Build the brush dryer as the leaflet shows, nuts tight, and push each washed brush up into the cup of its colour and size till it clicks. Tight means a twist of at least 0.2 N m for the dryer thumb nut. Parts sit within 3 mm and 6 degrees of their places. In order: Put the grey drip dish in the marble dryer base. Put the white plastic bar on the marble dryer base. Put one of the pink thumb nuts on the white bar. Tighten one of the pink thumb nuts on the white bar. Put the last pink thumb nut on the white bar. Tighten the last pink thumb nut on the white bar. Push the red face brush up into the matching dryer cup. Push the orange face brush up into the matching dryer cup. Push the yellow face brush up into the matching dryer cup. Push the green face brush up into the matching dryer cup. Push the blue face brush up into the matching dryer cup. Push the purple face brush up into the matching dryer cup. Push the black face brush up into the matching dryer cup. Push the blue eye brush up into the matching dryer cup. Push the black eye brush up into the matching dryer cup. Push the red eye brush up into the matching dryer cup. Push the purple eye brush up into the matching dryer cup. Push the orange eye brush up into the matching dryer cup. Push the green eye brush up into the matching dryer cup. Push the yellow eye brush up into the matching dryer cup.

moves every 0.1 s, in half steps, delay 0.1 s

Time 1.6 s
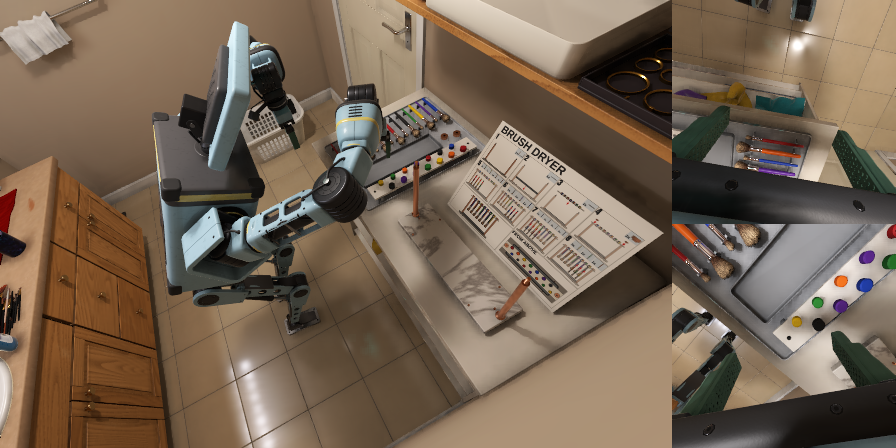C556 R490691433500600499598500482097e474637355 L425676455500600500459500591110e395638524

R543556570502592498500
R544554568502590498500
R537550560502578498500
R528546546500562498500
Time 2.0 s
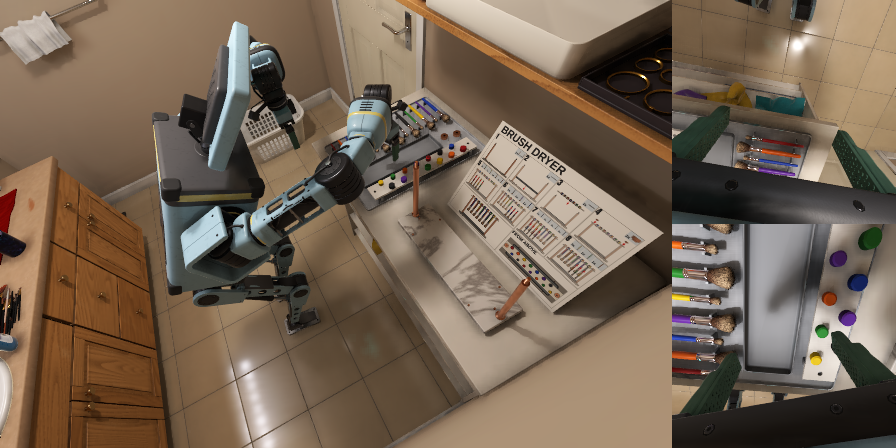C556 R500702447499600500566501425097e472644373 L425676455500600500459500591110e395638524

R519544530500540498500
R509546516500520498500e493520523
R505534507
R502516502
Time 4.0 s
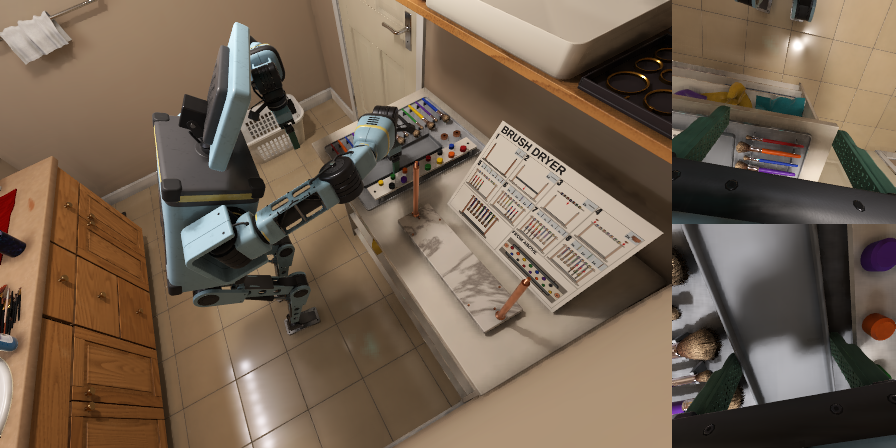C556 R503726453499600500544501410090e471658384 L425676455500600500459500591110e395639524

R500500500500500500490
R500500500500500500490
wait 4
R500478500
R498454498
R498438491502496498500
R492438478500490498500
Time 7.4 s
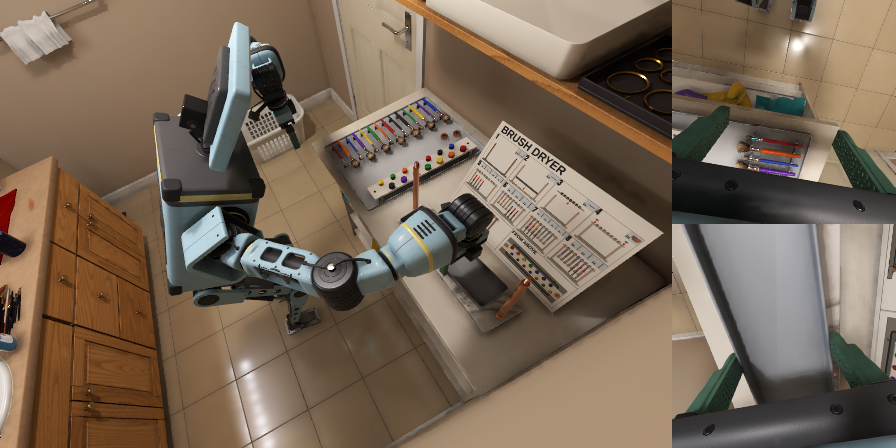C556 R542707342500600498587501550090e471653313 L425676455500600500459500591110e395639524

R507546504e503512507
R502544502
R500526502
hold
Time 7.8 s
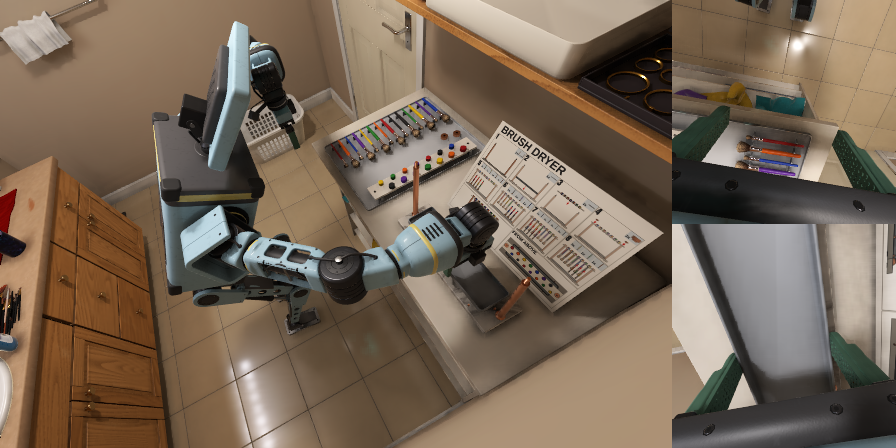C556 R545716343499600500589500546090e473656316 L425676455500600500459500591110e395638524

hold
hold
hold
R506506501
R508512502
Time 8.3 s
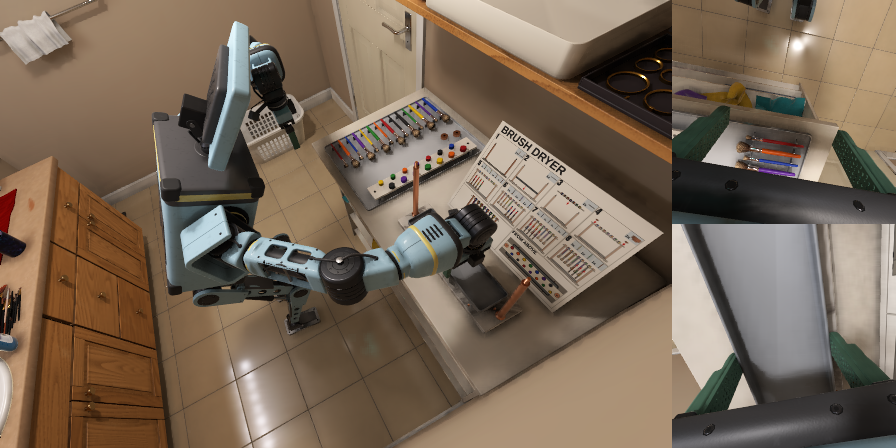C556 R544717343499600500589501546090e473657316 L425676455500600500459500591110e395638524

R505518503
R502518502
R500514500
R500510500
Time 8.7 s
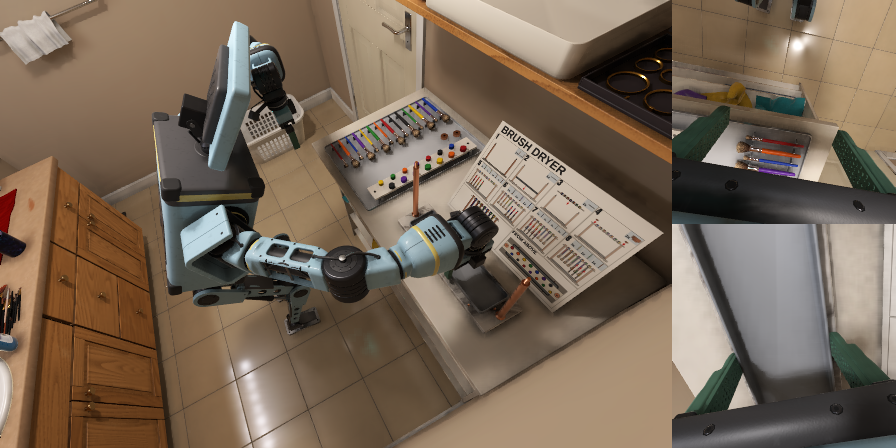C556 R546721344499600500589501546090e474659318 L425676455500600500459500591110e395638524

R500506500
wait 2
R498502502
R498502502500500502514
R498502502500500502510
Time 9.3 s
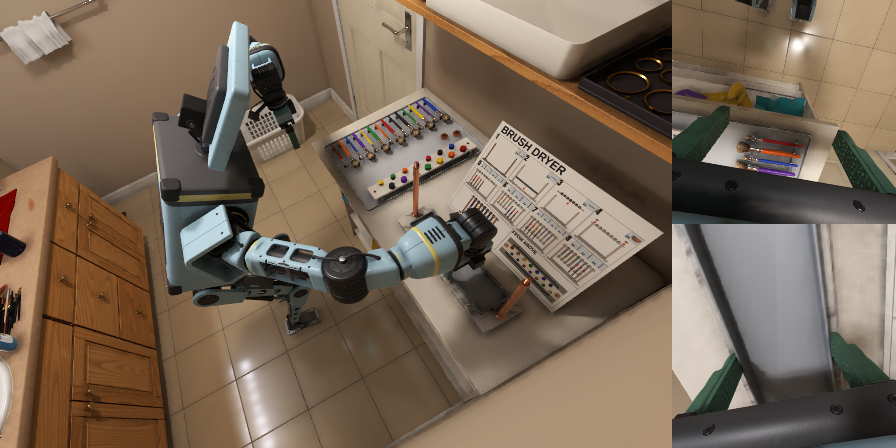C556 R546722344500600500589500546090e473659318 L425676455500600500459500591110e395638524

hold
hold
R500496500
R500480500
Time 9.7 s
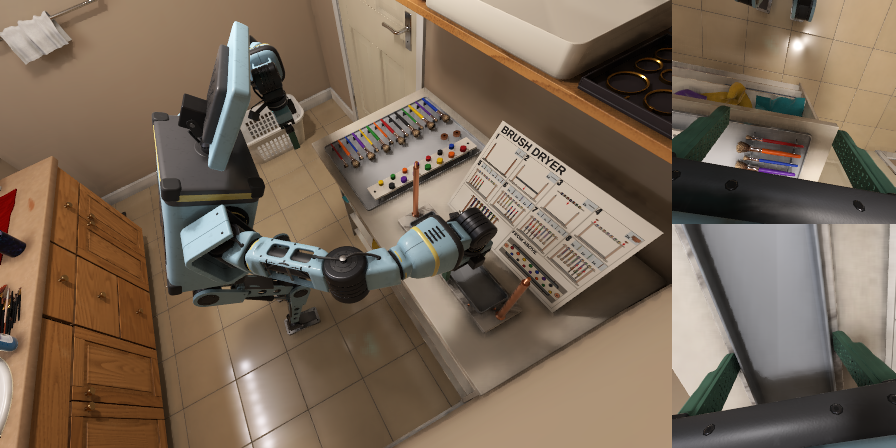C556 R545722344499600500589501546100e474659318 L425676455500600500459500591110e395638524

R500458500
R498442500
R494438499
R486454499
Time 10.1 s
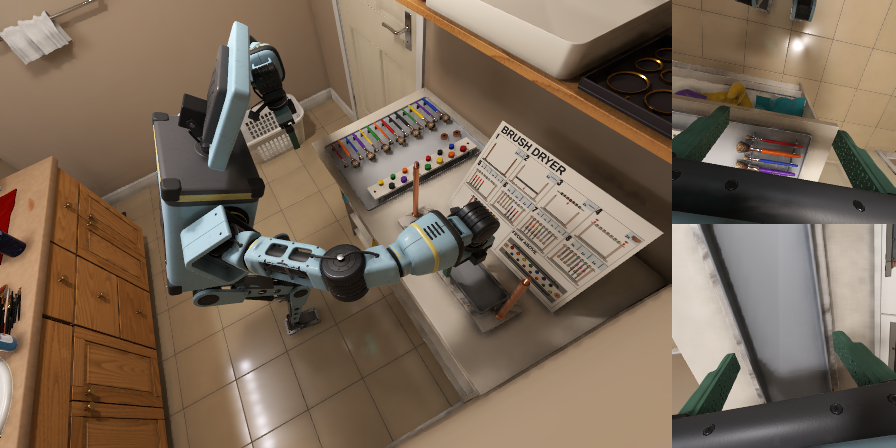C556 R545714344499600500589501546100e473656318 L425676455500600500459500591110e395638524

R471476500
R443486499502500500500
R417488498
R396486498
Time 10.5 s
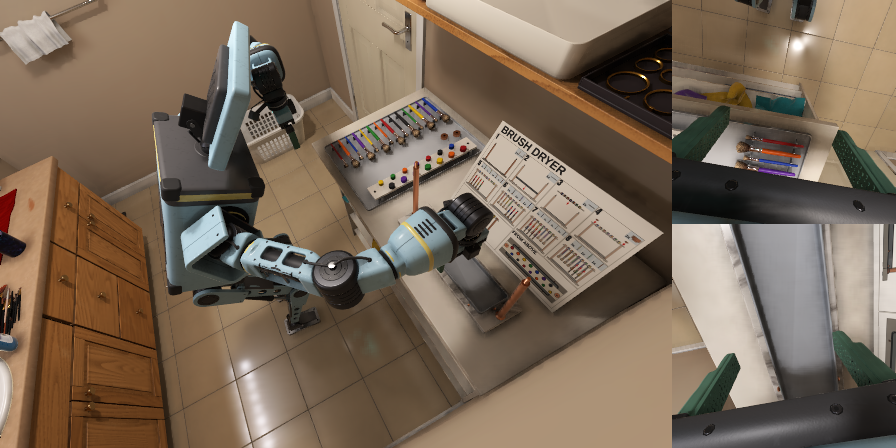C556 R538707344499600500589501546100e469653310 L425676455500600500459500591110e395638524

R386486498e443500417
R382488499
R382490499
R386490498500500502500
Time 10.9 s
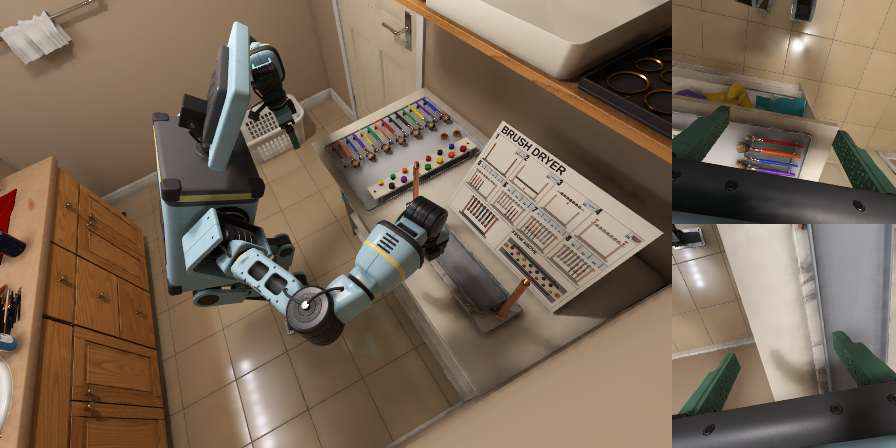C556 R515704344500600501589500546100e457654293 L425676455500600500459500591110e395639524

R396490498
R418492500
R445496499500500502500
R471498500
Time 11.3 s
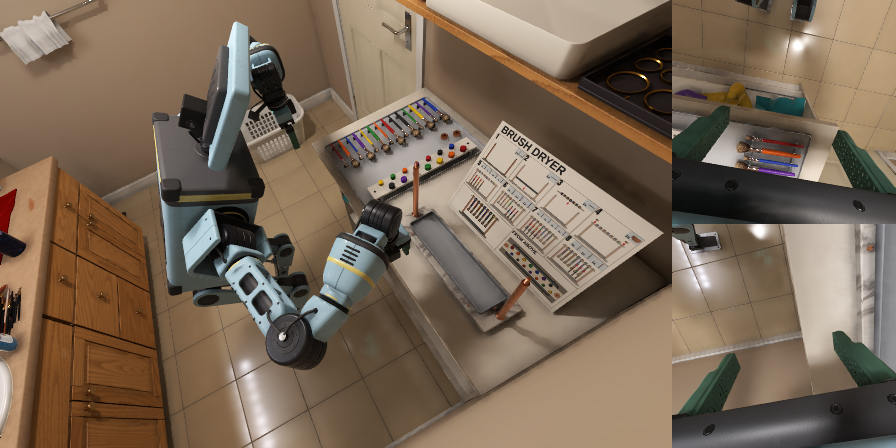C556 R493702344500600501589500546100e447658283 L425676455500600500459500591110e395638524

hold
hold
hold
R500498500 L500496500
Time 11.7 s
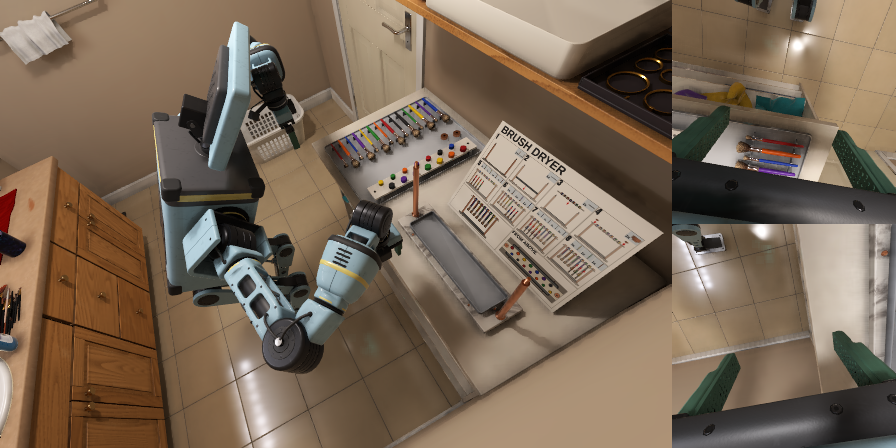C556 R489702344499600500589500546100e446659282 L425676455500600500459500591110e395638524

R500488500e502494500 L500486500e513514498
R500472500e502488500 L500472500e521516496
R502460500500500498500e502478502 L500462500500500498500e518502493
R500450500e504476503 L498452500e516492491
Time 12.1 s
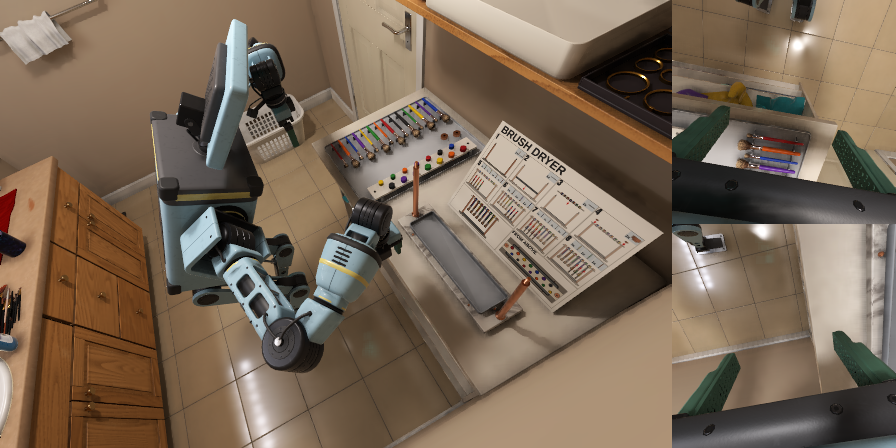C556 R489698344499600500589500546100e446658282 L425673455501600500459500591110e397640523

R500446500e503472505 L498448500e513484488
R500456500e502470502 L500454498e508478491
R500462500e500470502 L500462498e504476493
R500466500e500472502 L500466500e503478496
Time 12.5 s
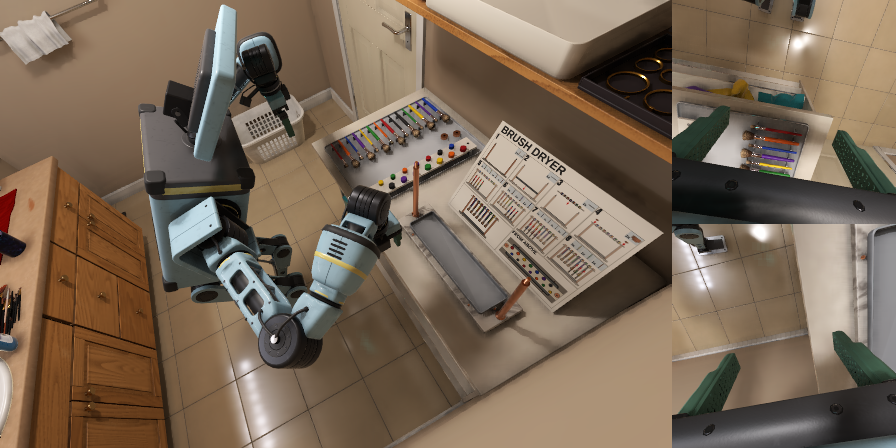C556 R489688344500600501589500546100e447652282 L425662455501600500459500591110e399637521

R500462500e498468502 L500464500e499476494
R500456500e498464502 L500456500e500470492
R500458500500500498500e498464502 L500458500e497470493
R500464500e496468501 L500464500500500498500e495472493
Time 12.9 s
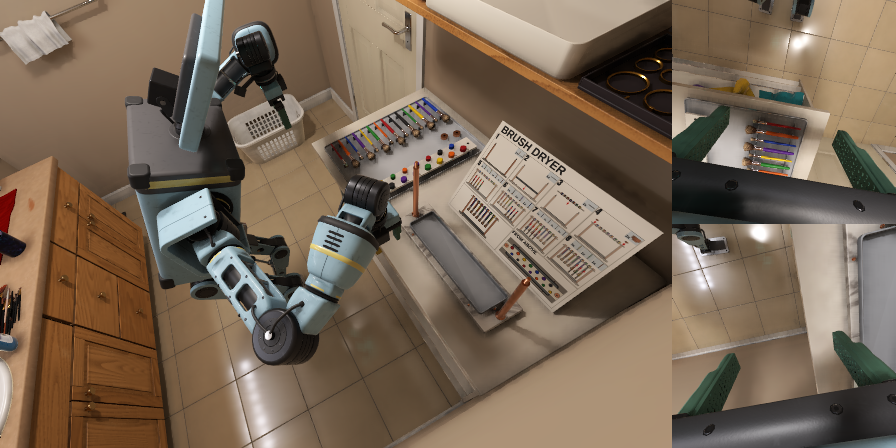C556 R489679344500600501589500546100e447644283 L425653455501600501459500591110e400631520

R500460500e498466502 L498460500e493470493
R500456500e497462504 L498456500e492466490
R498458500e497462505 L500458500e490466490
R498466500500500502500e495464505 L502466500500500502500e485468491
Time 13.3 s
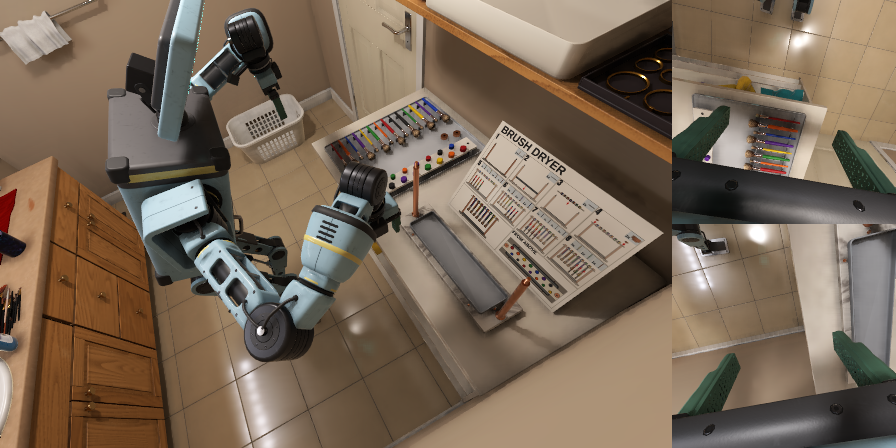C556 R489670344501600501589499546100e446637283 L424644455502600501459500591110e398624518

R500478500e495470505 L502478500e481472494
R502496500500500502500e499490506 L504494501500500502500
Re501506504 L504504503500500502500
R500504500498500502500
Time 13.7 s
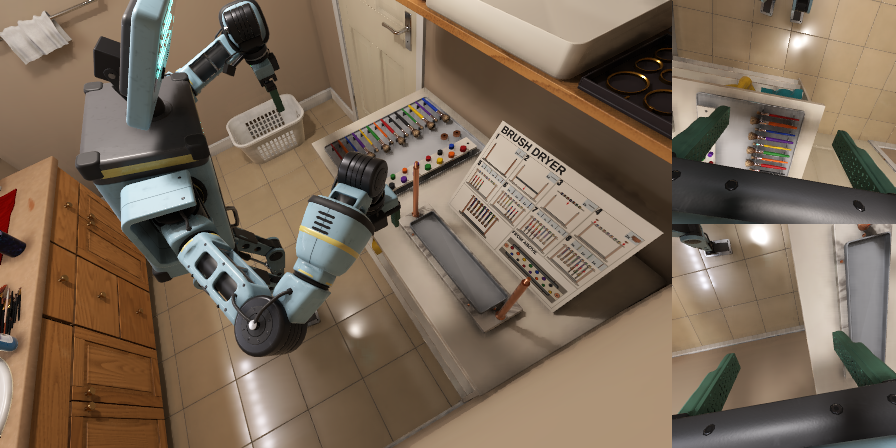C556 R489665344500600501589500546100e445631284 L425639455501600501459500591110e395619517

hold
hold
hold
L498498498
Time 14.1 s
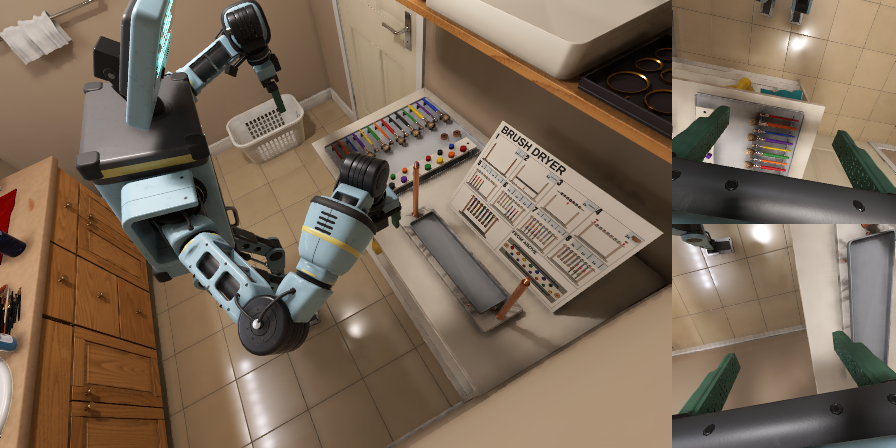C556 R489666344499600500589501546100e446632285 L425640455500600500459500591110e395619517

L499500496496500501500
L500502492492500500500
L498506487487500502500
L498508481483500503500
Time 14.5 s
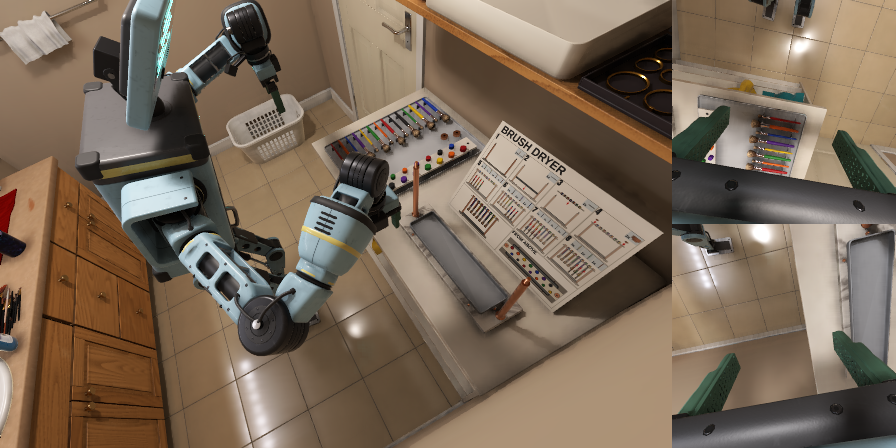C556 R489665344499600500589501546100e446632285 L425640454500600497459502591110e395620517

R500500500 L497508475477500504500
L496506469471498504500
L494506466466498506500
L495504462462498507500
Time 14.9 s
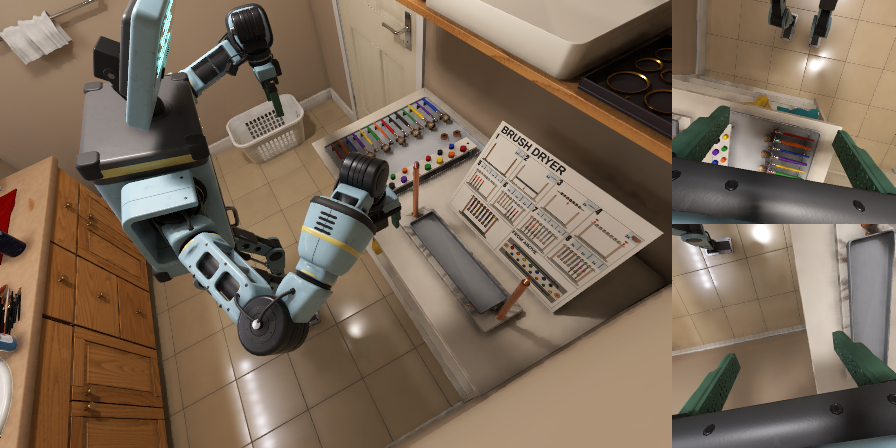C556 R489666344499600500589501546100e446632285 L424642449497598481458516589110e394626519

L496498460456496508500
L498492459452492507500
L498486461449490508500
L499478463445490510500e473556513
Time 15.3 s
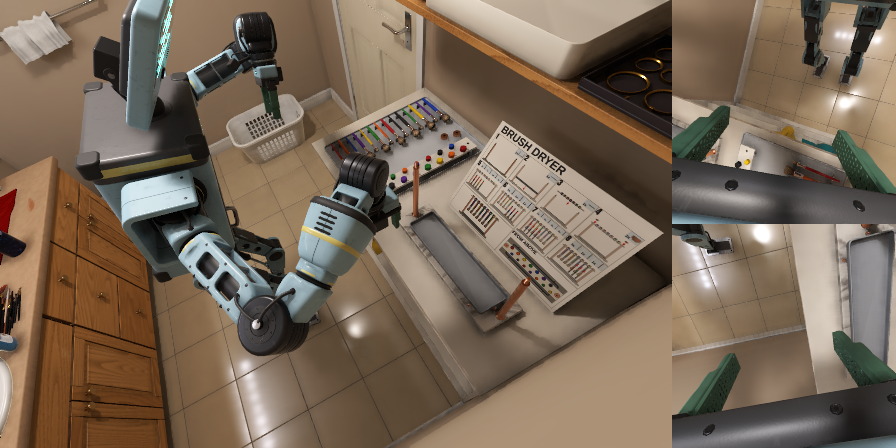C556 R489666344499600500589501546100e446632285 L423642441493587451454541579110e391637521

L504470468443486509500
L509464477441482511500
L513456488438480512500
L520452500436478512500e454564507
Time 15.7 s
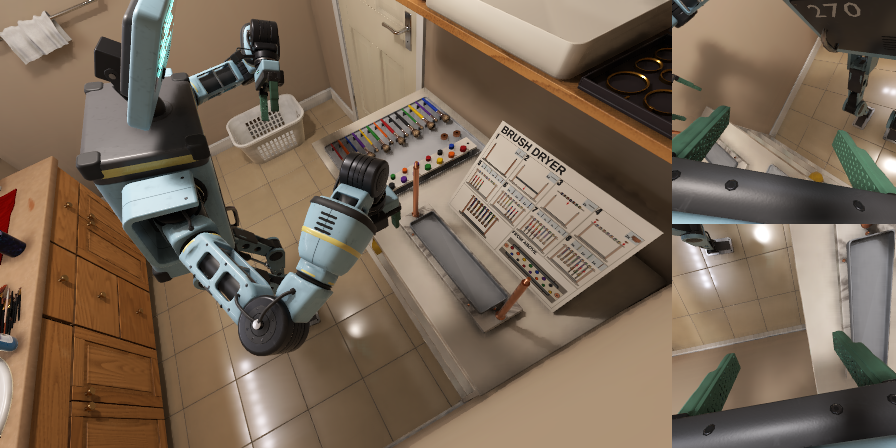C556 R489665344499600500589501546100e446632285 L424636434494559419443564551110e385650523

L526448513436474514500e447562508
L533448531436470516500e442562503
L537450548436466516500e437562500
L542454565435462518500e433558499
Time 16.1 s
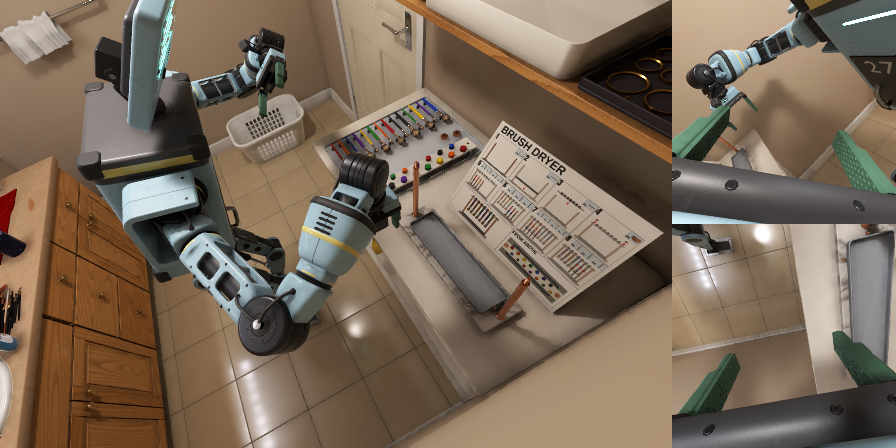C556 R489665344499600500589501546100e446632285 L429625436508515401430571506110e374663525

L545464582437460518500e429554498
L546474599439458519500e427548496
L545486615441456521500e424544493
L542502627442454523500e422538491
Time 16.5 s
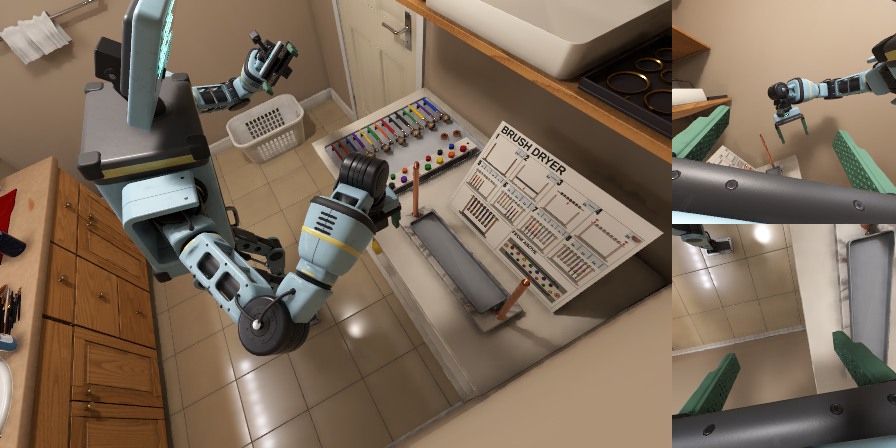C556 R489665344499600500589501546100e446632285 L439617453537474411427551455110e359674525

L536516636446452524500e420530490
L529530640451452523500e422524491
L520544647452450525500e422518491
L508556646454450526500e423512489
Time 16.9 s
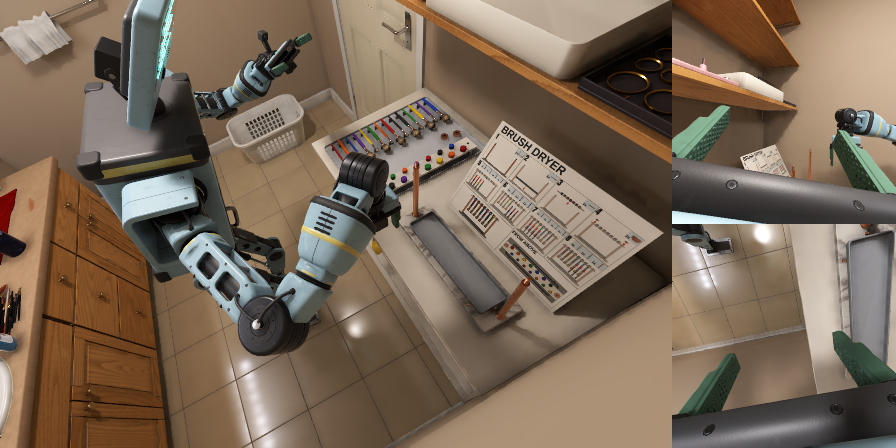C556 R489665344499600500589501546100e446632285 L447620482570454445444513418110e342681524

L496564642458452524500
L487574638462452527500
L476580630464452528500
L465580624468454526500e436492492
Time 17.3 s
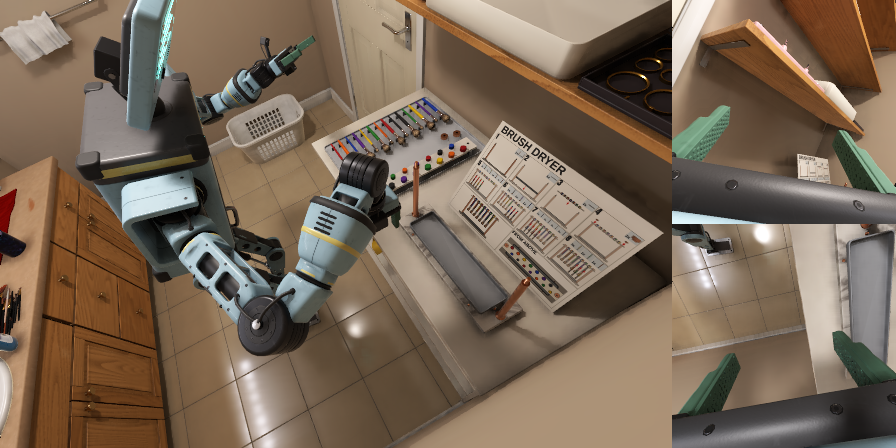C556 R489665344499600500589501546100e446632285 L448633513591460488478477405110e325682522

L455582613473456525500
L449582602475458526500
L445576591477460526500
L441572582479462524500e456480495
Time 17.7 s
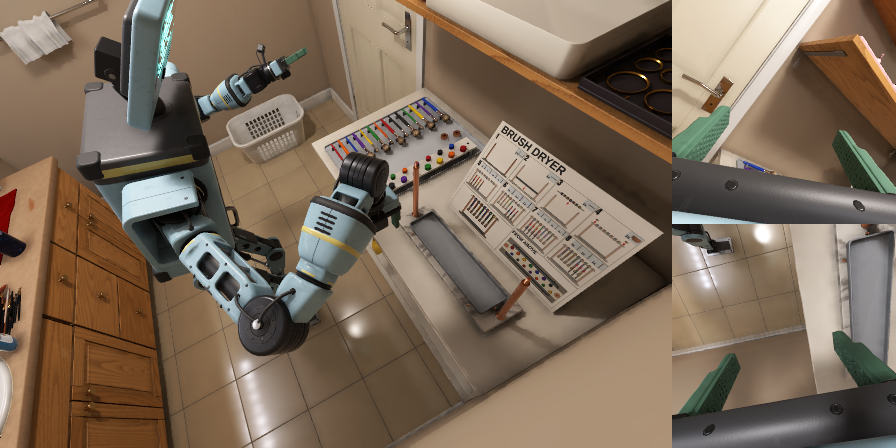C556 R489665344499600500589501546100e446632285 L439651538595480526515457411110e312680520

L439568572481464523500e463484493
L441562562484468521500e466484495
L443554552486470522500
L445550542488474520500
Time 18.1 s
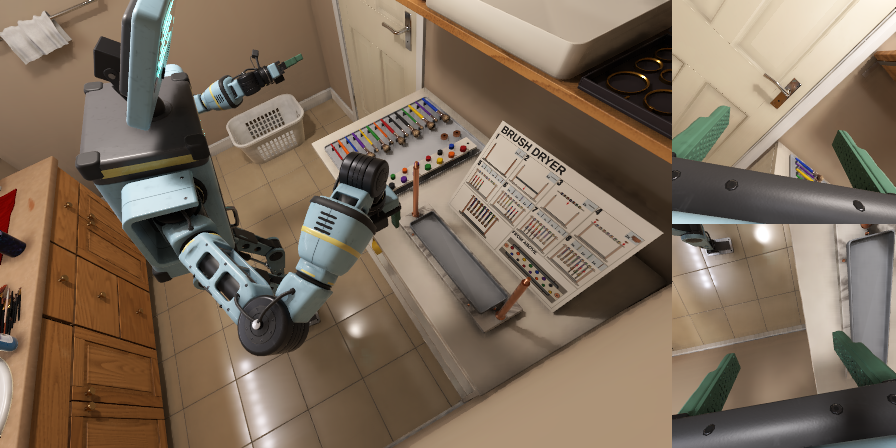C556 R489665344499600500589501546100e446632285 L426665554586501551545450426110e303675520

L448540535491478516500
L455536530491480515500
L462528525493482513500
L468522518496486511500
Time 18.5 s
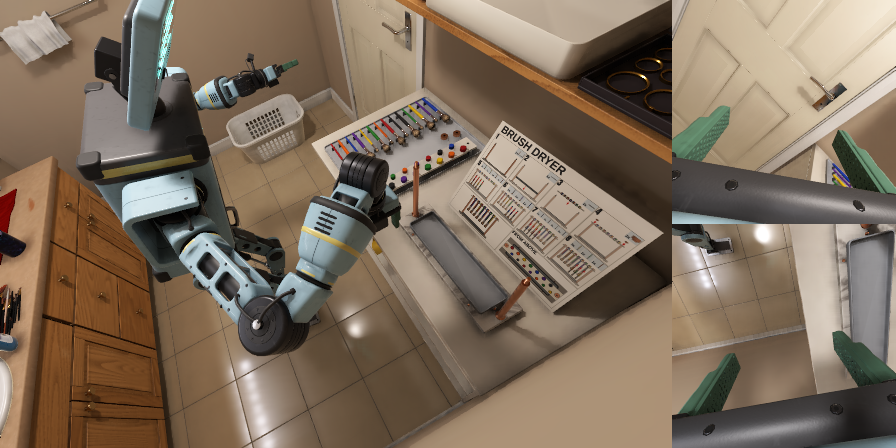C556 R489665344499600500589501546100e446632285 L415675562575516564563452439110e298672519

L475516513496490507500
L482512509497494505500
hold
L498502502500498500500
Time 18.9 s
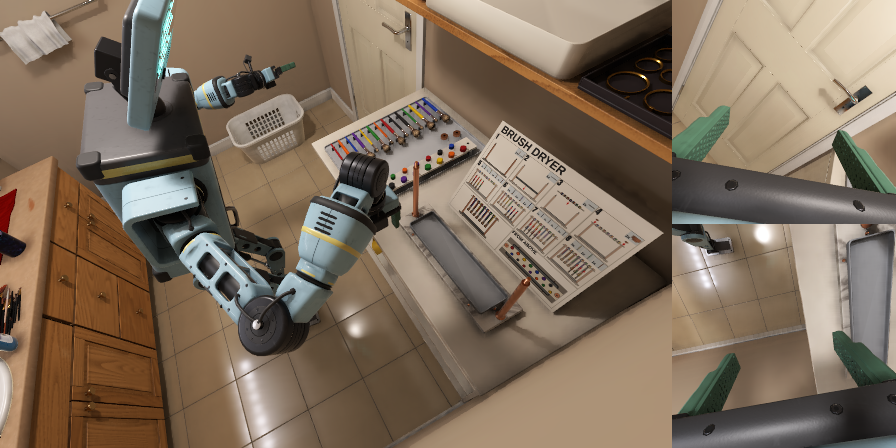C556 R489665344499600500589501546100e446632285 L410679566568523569570455445110e295670519

hold
hold
R500502502502500500500
R495510517511498506500
